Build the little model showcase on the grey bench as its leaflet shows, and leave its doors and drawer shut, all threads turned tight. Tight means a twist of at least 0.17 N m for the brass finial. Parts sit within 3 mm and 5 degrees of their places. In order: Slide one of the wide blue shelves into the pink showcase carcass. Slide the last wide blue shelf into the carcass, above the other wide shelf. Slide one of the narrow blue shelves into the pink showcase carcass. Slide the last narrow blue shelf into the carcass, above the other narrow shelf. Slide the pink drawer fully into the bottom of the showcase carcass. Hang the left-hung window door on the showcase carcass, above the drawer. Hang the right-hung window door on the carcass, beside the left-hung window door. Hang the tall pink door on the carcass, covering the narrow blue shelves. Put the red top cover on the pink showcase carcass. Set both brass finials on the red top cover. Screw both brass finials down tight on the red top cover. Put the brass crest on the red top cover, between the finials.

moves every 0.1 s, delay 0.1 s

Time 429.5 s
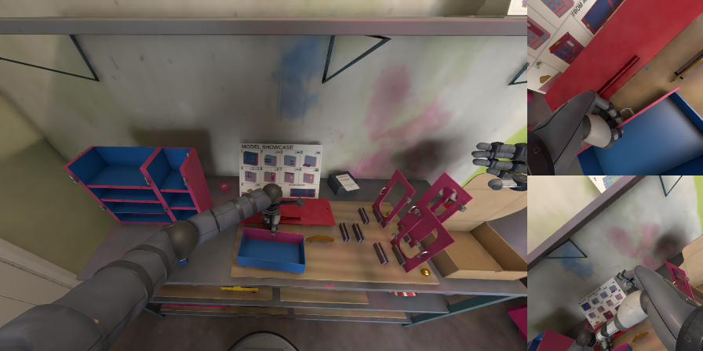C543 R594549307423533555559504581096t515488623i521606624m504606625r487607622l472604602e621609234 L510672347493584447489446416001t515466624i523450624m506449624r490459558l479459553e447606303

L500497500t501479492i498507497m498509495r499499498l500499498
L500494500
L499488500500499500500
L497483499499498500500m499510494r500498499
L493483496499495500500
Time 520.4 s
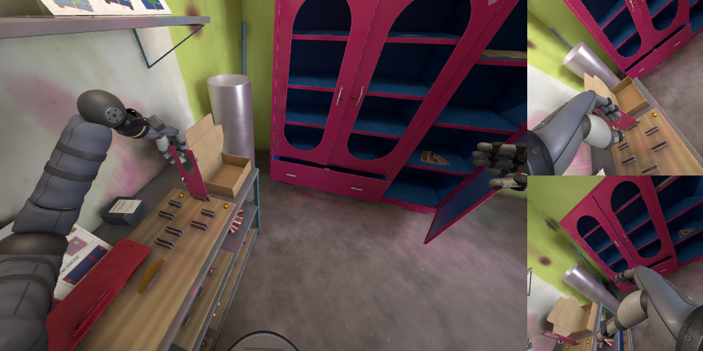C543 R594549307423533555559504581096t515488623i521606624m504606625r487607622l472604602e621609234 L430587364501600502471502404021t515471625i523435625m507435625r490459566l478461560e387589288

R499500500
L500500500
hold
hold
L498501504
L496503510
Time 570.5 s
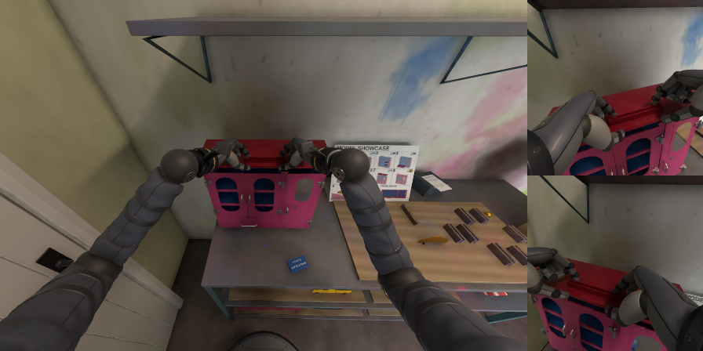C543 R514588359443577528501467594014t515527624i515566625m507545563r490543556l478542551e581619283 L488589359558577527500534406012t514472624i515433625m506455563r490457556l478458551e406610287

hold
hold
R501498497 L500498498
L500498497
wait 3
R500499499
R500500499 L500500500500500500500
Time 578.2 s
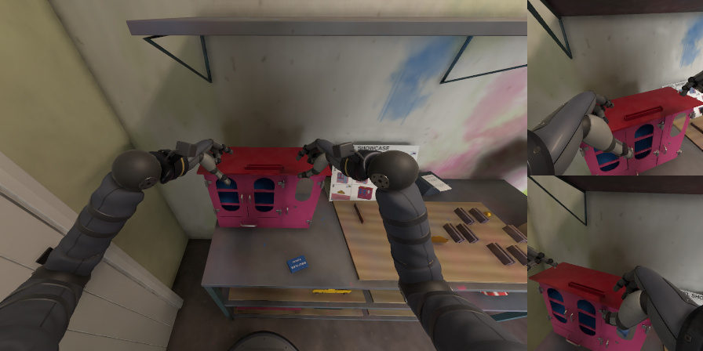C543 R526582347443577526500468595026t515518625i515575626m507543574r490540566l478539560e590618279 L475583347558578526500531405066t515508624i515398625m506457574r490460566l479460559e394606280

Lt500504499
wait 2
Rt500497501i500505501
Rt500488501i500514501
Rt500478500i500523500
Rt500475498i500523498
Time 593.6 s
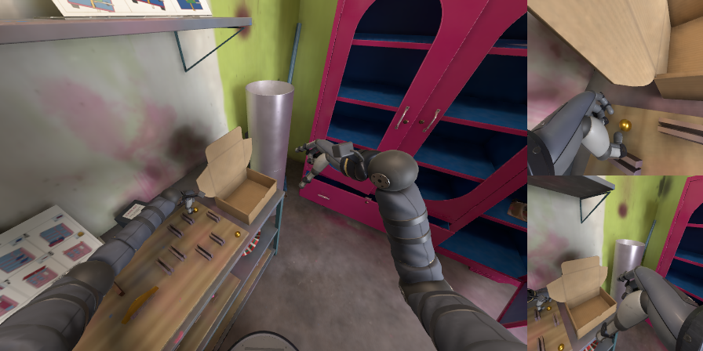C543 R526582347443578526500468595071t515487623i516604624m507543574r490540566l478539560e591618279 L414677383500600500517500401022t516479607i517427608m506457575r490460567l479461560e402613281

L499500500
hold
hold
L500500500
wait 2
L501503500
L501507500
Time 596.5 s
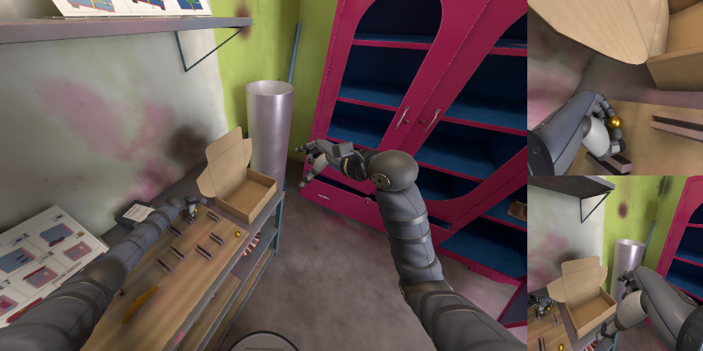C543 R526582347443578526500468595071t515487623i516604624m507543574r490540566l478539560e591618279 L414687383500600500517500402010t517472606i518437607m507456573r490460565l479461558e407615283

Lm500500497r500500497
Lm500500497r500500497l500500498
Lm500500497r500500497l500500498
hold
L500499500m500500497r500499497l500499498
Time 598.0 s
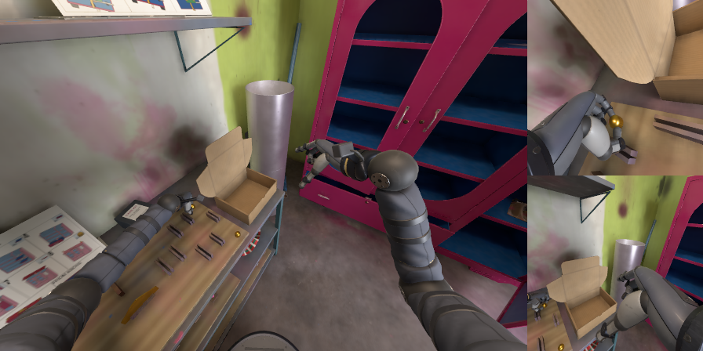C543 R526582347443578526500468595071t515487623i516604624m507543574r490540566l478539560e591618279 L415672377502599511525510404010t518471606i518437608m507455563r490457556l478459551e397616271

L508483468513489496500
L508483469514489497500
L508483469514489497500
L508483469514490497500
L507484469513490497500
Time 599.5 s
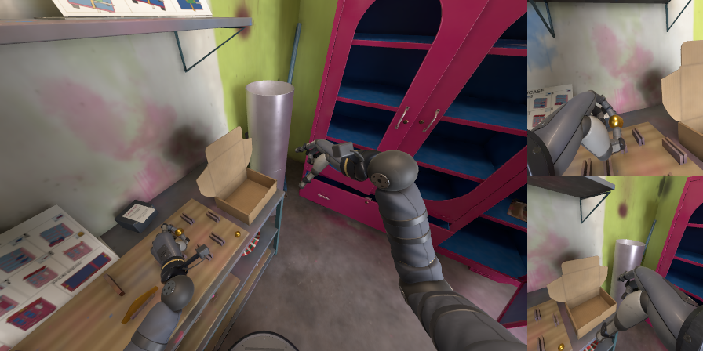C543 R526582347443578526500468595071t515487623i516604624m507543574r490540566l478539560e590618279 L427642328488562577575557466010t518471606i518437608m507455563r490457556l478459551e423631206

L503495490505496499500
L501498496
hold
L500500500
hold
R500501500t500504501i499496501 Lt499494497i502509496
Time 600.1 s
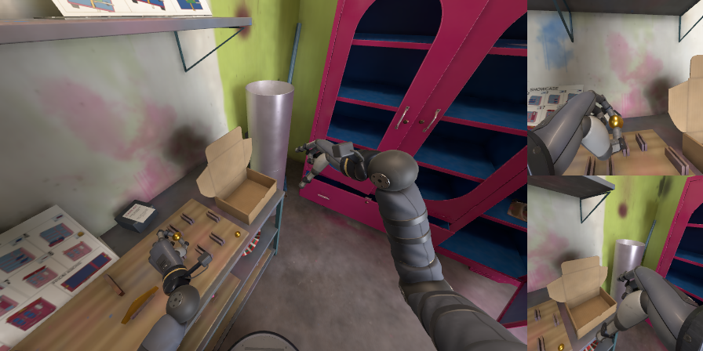C543 R526582347443578526500468595071t515487623i516604624m507543574r490540566l478539560e591618279 L428640324485558580577558473010t518471606i518437608m507455563r490457556l478459551e426631203

R499505499501499500500t500512501i499488501
R498510498501498500500t500511501i500488500
R495519497502496500500t500512499i500491498
R493528497503495500500t500510494i500491488
R491538496504493500500t500512487i501488483e500519467
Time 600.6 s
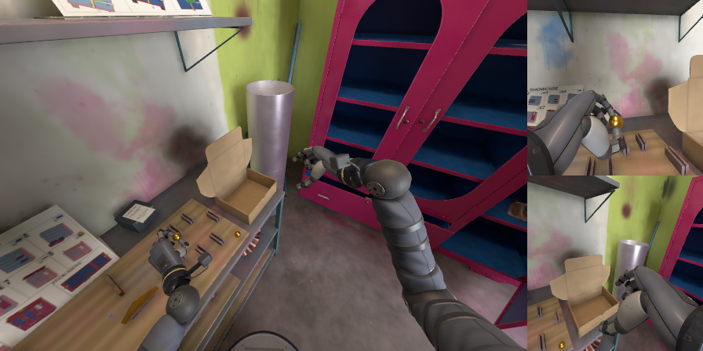C543 R524591346441577525495466594046t515504623i515587622m507543574r490540566l478539560e592622271 L428640324485558580577558473010t517471606i518436608m507455563r490457556l478459551e426631203

R488545494505491501500t501511484i501490485e500519462
R487549494505490501500t501511488i501492493e503515462
R487550494505490500500t499504498i500498499r500500499e505509466
R487551495506490500500t500509498i501491497m500500498r500500498l501500498e514501473
R487551495506489500500t500502498i500498499m500500501r499500500l501500500e527488486
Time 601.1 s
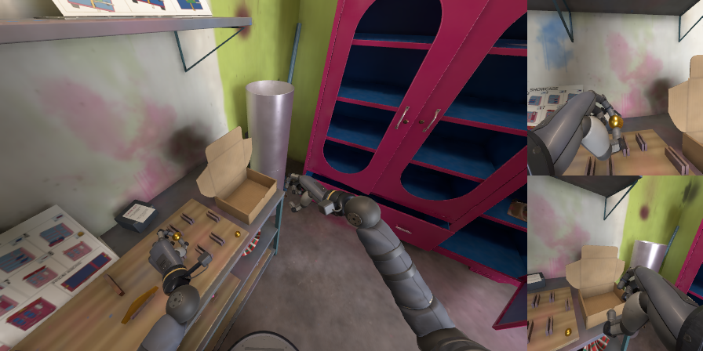C543 R517617343437574521478457587025t515518609i516574608m507543573r490540565l479539559e595628253 L428640324485558580577558473010t517471606i518436608m507455563r490457556l478459551e426631203

R487551496507489500500t501505498i501493498m500500499r500500499l500500499e535478501
R487548497507489500500t501499499i500502501m500500501r500500501l500500501e534472514
R490540499506491499500e525473520
R493529501505493499500
R493523500504493499500
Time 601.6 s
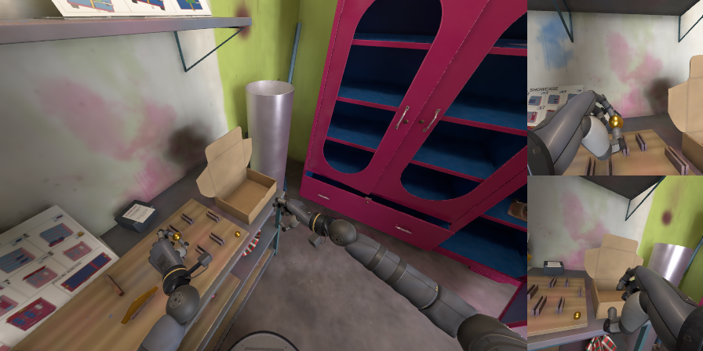C543 R511640341434573518463448577022t517521606i517572607m507543574r490540566l479539559e609616259 L428640324485558580577558473010t517471606i518436608m507455563r490457556l478459551e426631203

R492522500504493499500
R494521502505493499500
R496520504505494498500e502462544
R497520504504494497500e494476533
R493520503505492497500e488484528
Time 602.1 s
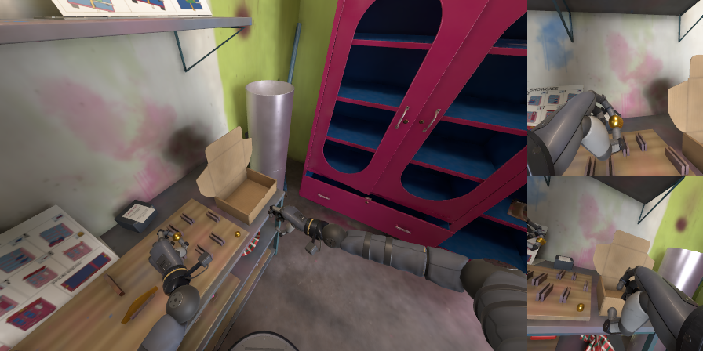C543 R508651342434574516452443567022t517520606i517572607m507543574r490540566l479539560e611598280 L428640324485558580577558473010t517471606i518436608m507455563r490457556l478459551e426631203

R491518507507490495500e482486530
R488515512508488492500e477484532
R487508517507489489500
R486501519506491487500
R484497517504494485500
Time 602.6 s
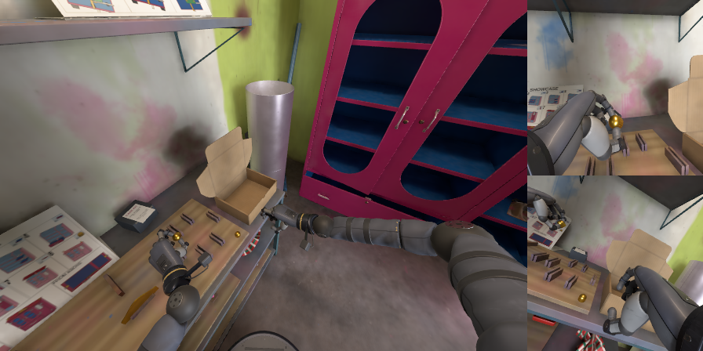C543 R502658350444581515432444548022t517520606i517572607m507543574r490540566l479539560e600589296 L428640324485558580577558473010t517471606i518436608m507455563r490457556l478459551e426631203

R480496514502496484500
R476500510500498483500
R472506507498500482500
R468514502496502482500
R465520498495503483500
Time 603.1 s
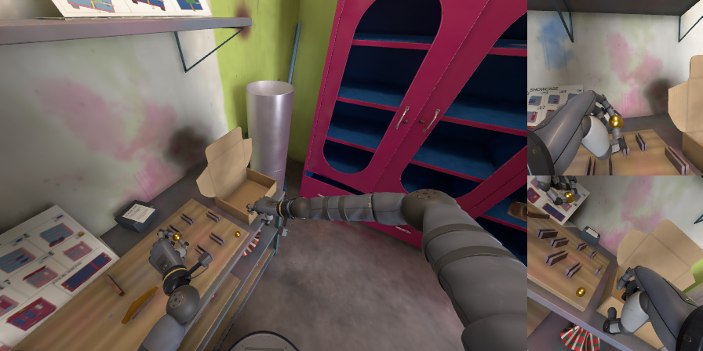C543 R489661355472595512417470547022t517520606i517572607m507543574r490540566l479539560e583580308 L428640324485558580577558473010t517471606i518436608m507455563r490457556l478459551e426631203

R465526495494503484500
R466526494494503486500e446502510
R471524494495502488500e450504505
R477521495496502490500
R484514497497502494500
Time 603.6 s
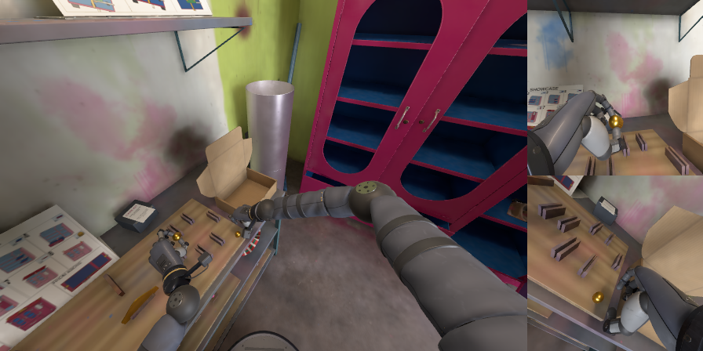C543 R474675352497600502415496552022t517520606i517572607m507543574r490540566l479539560e556581313 L428640324485558580577558473010t517471606i518436608m507455563r490457556l478459551e426631203

R491509497498501497500e484506498
R497504499499500498500e495505498
Re499503499
hold
hold
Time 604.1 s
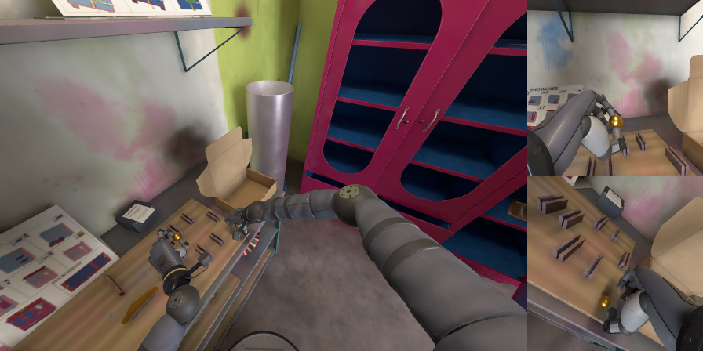C543 R471677351500600500415500553022t517520606i517572607m507543574r490540566l479539560e552583312 L428640324485558580577558473010t517471606i518436608m507455563r490457556l478459551e426631203

R499503499
R499506499e501509497
R499511499e502516494
R500515499
R500516499501500501500e498517493 Lt501494497
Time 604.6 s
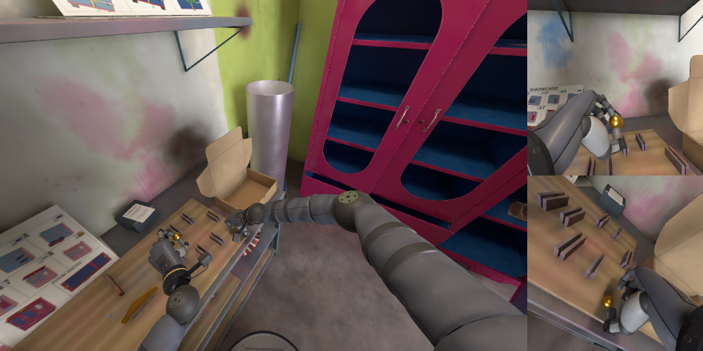C543 R471681351500600500415500553022t517520606i517572607m507543574r490540566l479539560e552588310 L428640324485558580577558473010t517471606i518436608m507455563r490457556l478459551e426631203

R500515499e499518492
R500512500e499516493
R500508500e499511495
Re500505497
hold
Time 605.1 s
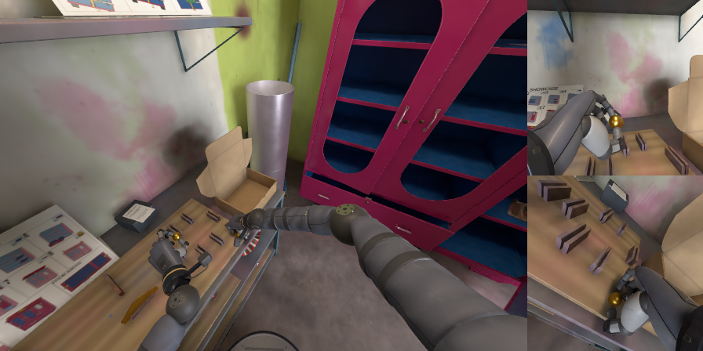C543 R471687350499600501415499553022t517520606i517572607m507543574r490540566l479539560e551595307 L428640324485558580577558473010t518471607i518437608m507455563r490457556l478459551e426631203

hold
Rt500504500i500496500
Rt500505500
Ri500495500
Rt500503500i500496501
Ri500496501
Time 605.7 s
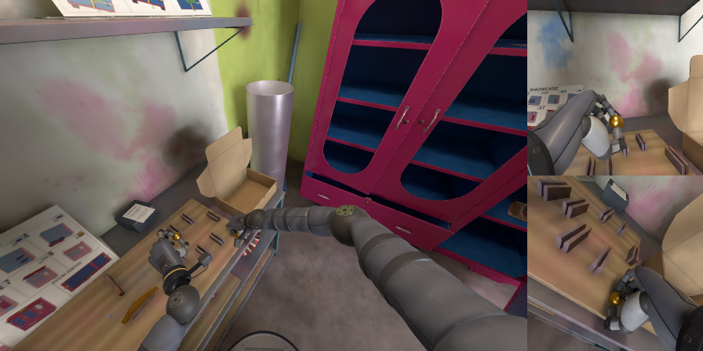C543 R471687350499600501415499553016t517525606i517568607m507543574r490540566l479539560e551595307 L428640324485558580577558473010t518471607i518437608m507455563r490457556l478459551e426631203

Rt501502500i501495500
Rt501503500i501494500
Rt500503500i500499500
Rt500501499i500498499
Rt500504498i501495497m500500497r500500497l500500498
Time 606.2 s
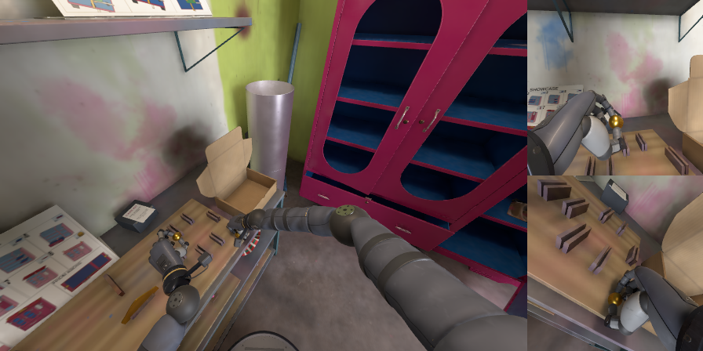C543 R471687350499600501415499553011t517527607i518563609m507543574r490540566l479539560e551595307 L428640324485558580577558473010t518471607i518437608m507455563r490457556l478459551e426631203

Rt500506497i501492496l501500497
Rm500500497r500500497
Rt501508497i502491496m500500497r500500497l501501497
Rm500500497r500500497
Rm500500497r500500497l500500498
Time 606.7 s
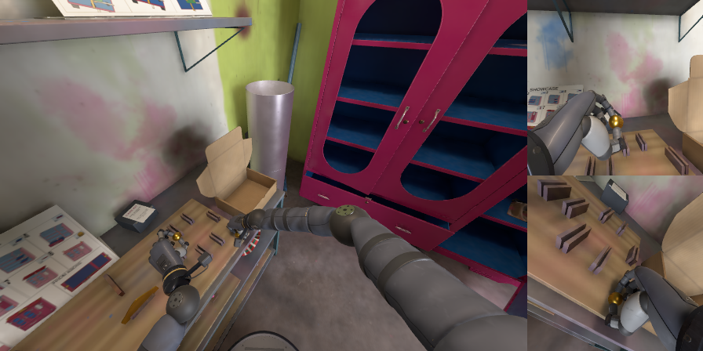C543 R471687350499600501415499553010t517528607i518564608m507543569r490540562l479540556e551595307 L428640324485558580577558473010t518471607i518437608m507455563r490457556l478459551e426631203

Rt500507497m500500497r500500497l500500498
R500497500 L503501500499500500500
R500493500m500500497r500501498l500501498 L506503500497500500500
R500486500 L512505500494501499500e498503507
R501480499499501500500 L516506501492502499500e493504511
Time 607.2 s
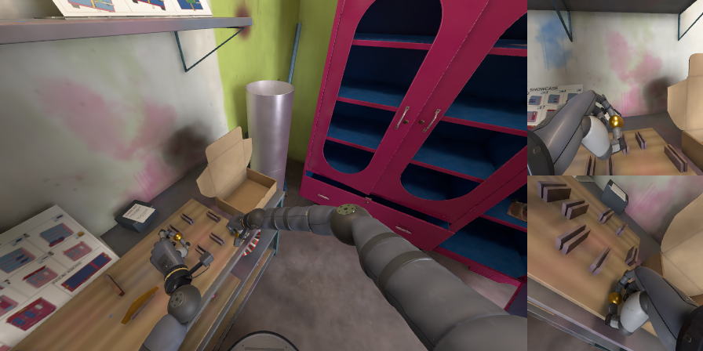C543 R471685350499600501415499553010t517529607i518563608m507543565r490540558l479540553e553593308 L430641324485560578577557471010t518471606i518437608m507455563r490457556l478459551e426632204

R502476499498502502500m500501498r499501499l500501499 L517507501491501499500e499505511
R502473499497503505500 L516508501491501499500
R504472498494505507500 L513505500493501499500e504503507
R505472496492506509500m500501500r500501499l500501499 L509503500496501500500e499502506
R506473496491508512500 L504501500498501500500e497501504
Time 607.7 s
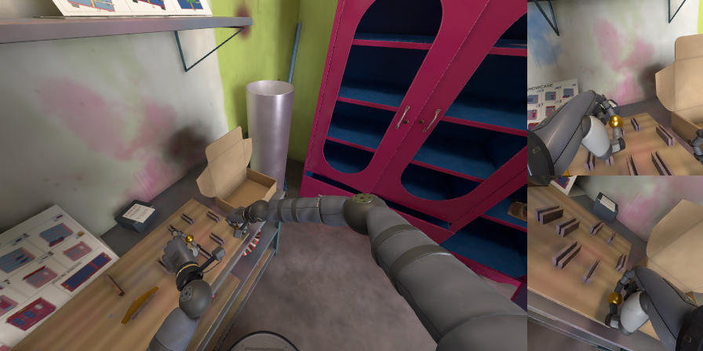C543 R472671349491599494419496558010t517529607i518564608m507544563r490541557l478541552e563587310 L438645324488571569577550461010t518471607i518437608m507455563r490457556l478459551e427633209

R507474497490509513500 Le499500502
R508474498490509513500
R509473499490510513500
R510474500489510512500
R510474502490510512500
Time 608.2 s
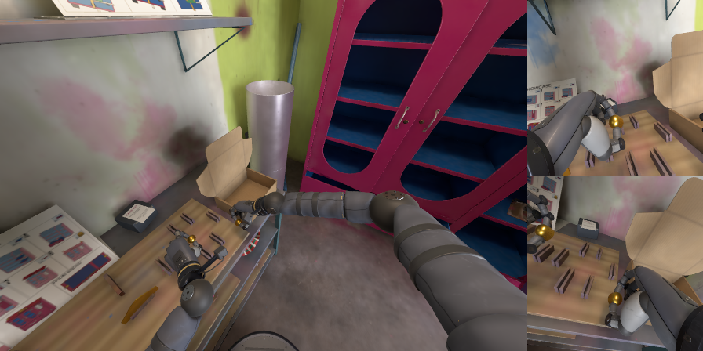C543 R475656348466592481432490573011t517529607i518564608m507545563r490542556l478542551e577585309 L438645324489572568577550460010t518471607i518437608m507455563r490457556l478459551e426633209

R510473504490510512500
R512473505490510512500 L500500500
R514473508490510512500
R515473510490511512500
R515472513490511512500
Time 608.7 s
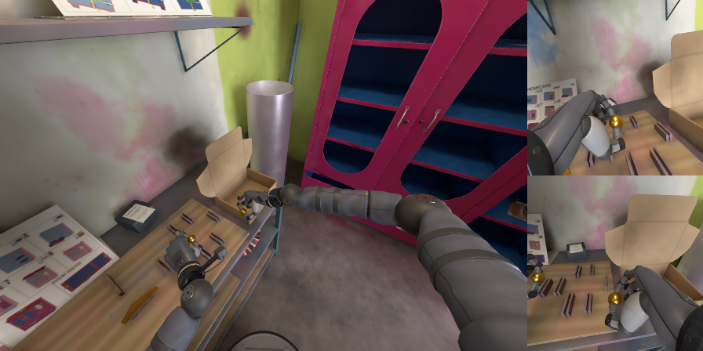C543 R481641351442577474450492586011t517529607i518564608m507545563r490542556l478542551e589584305 L438645324489572568577550460010t518471607i518437608m507455563r490457556l478459551e427633209

R516472515490511511500
R518472518491511511500
R519471521491512511500
R519470523491512511500
R519470525491512512500
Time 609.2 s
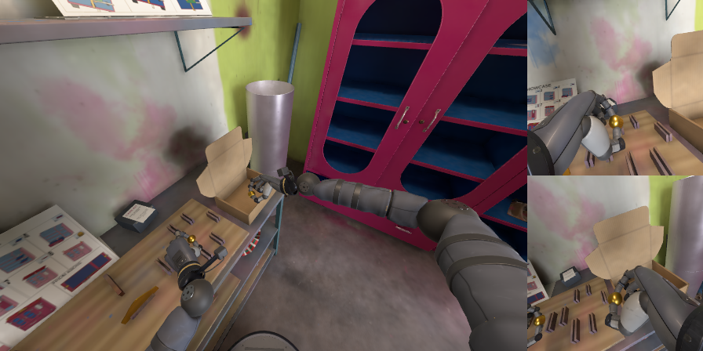C543 R490624361422558476471500596011t517529607i518564608m507545563r490542556l478542551e597583301 L438645324489572568577550460010t518471607i518437608m507455563r490457556l478459551e426633209

R520471528492512512500
R520470530492512511500
R519470531492513511500
R518470532493513511500t502507496i501491496r500501499
R517469533493513511500
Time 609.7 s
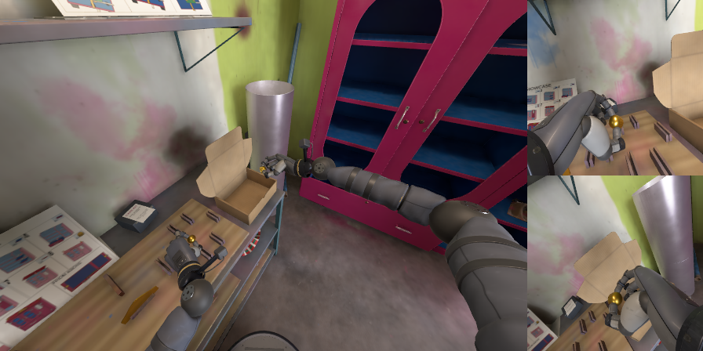C543 R500607377408537489493511599011t517529607i518564608m507545563r490542556l478542551e600581300 L438645324489572568577550460010t518471607i518437608m507455563r490457556l478459551e426634209

R515469534493514511500
R512470533494514511500e496481508
R510471532495514511500e494477510
R507471531495514512500e491472512
R503472529495514512500e487461514
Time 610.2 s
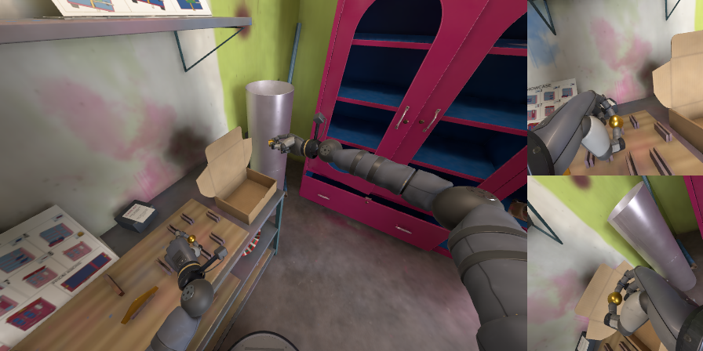C543 R506590396402516511514524596011t519529607i518564608m507545563r490543556l478542551e597570304 L438645324489572568577550460010t518471607i518437608m507455563r490457556l478459551e426634209

R498474525495513511500e482446515
R496475523496512511500e474441513
R495475522497514511500e467444511
R490475520497514511500e461453509
R486475519497514512500t499507496e458463507
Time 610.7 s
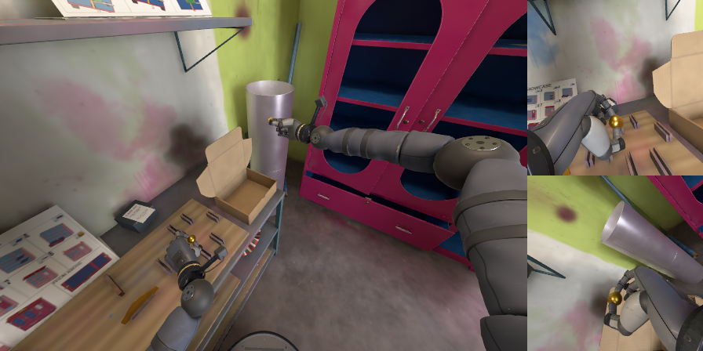C543 R505575410406496533530535589011t519529607i518564608m507545563r490543556l478542551e583543310 L438645324489572568577550460010t518471607i518437608m507455563r490457556l478459551e427634209

R483476516497514512500e460473505
R481479512498513511500e466484504
R482482509498511510500e471491503
R486487506498508508500e478495502
R491491504499506506500e486498501
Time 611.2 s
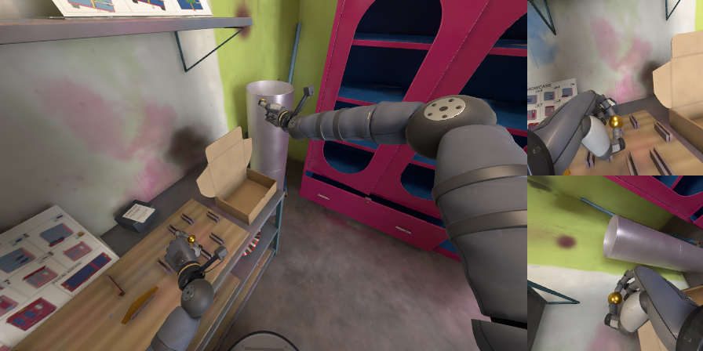C543 R496563418418479554541546579011t518529607i518564608m507545563r490543556l478542551e566535312 L438645324489572568577550460010t518471607i518437608m507455563r490457556l478459551e427634209

R495495502
hold
hold
hold
B500500495
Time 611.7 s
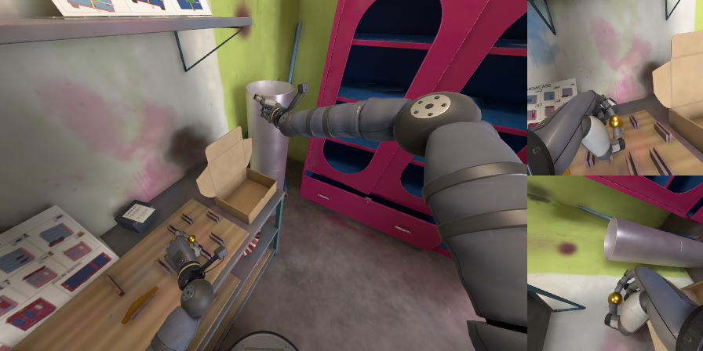C543 R494561419421477557542548577011t518529607i518564608m507545563r490543556l478542551e564535313 L438645324489572568577550460010t518471607i518437608m507455563r490457556l478459551e427634209

B500500484
B500500468
R503500500 L502499500 B500500454
R505500500 L503499500 B500500443
B500500435
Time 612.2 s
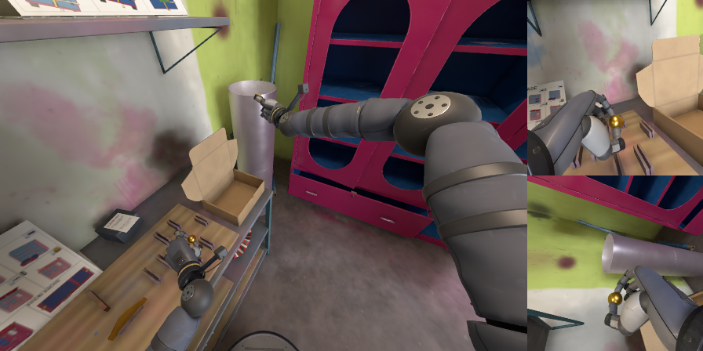C543 R495561419421477557542548577011t518529607i518564608m507545563r490543556l478542551e565535313 L439645324489572568577550460010t518471607i518437608m507455563r490457556l478459551e427634209

R502500499 B500500429
B500500427
R500499499 L500500500 B500500429
B500500434
B500500442
